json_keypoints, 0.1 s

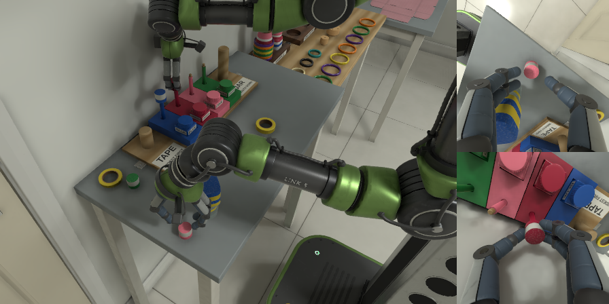R 676 38 121, -1 5 -100, -51 86 5, 19, tips 0 -18 143, 12 18 146, -12 18 146. L 412 352 61, 0 0 -100, 86 50 0, 37, tips 0 27 145, 12 -27 147, -12 -27 147. Base. Camera 135 650 689, 35 -59 -72, -84 -53 3
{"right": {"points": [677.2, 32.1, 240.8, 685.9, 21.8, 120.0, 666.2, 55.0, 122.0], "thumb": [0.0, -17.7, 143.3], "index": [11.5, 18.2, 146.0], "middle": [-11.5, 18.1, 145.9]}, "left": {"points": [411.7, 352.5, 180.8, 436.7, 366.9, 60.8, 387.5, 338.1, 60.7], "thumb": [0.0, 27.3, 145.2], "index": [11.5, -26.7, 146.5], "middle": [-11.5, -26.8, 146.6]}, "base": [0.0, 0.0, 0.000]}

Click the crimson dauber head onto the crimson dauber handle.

{"right": {"points": [676.1, 32.0, 239.0, 681.0, 28.0, 118.6, 669.0, 48.2, 119.7], "thumb": [0.0, 8.7, 130.8], "index": [11.5, -5.9, 136.2], "middle": [-11.5, -4.2, 136.7]}, "left": {"points": [411.2, 352.5, 181.0, 436.0, 366.8, 61.1, 387.1, 338.2, 61.0], "thumb": [0.0, 26.9, 144.5], "index": [11.5, -26.5, 146.5], "middle": [-11.5, -26.6, 146.6]}}
